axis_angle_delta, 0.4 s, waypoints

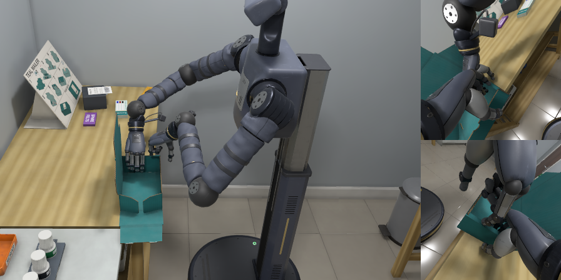R 476 -79 840, 0 0 -100, -2 100 0, 39, tips 15 20 124, 21 74 126, 4 74 125, -13 74 121, -27 77 109. L 397 -67 895, 0 0 -100, -89 46 -1, 44, tips 15 -7 125, 15 -88 125, 6 -43 74, -9 -40 66, -21 -39 60. Base. Camera 396 1326 1880, -11 -83 -54, -99 9 7

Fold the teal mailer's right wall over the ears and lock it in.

right position: -0.1 0.0 0.0; rotation: 0.06 0.03 -1.00 0.2; thumb: 0.0 0.0 0.0; index: 0.0 0.0 0.0; middle: 0.0 -0.1 0.0; ring: 0.0 0.0 0.0; little: 0.0 0.0 0.0
left position: 0.0 0.1 -0.3; rotation: 0.56 0.82 0.08 0.4; gripper: 4.3; thumb: 0.0 0.0 0.0; index: 0.0 0.1 0.0; middle: 0.0 0.0 0.0; ring: 0.0 0.0 0.0; little: 0.1 0.0 -0.1
base: 0.0 0.0 0.0
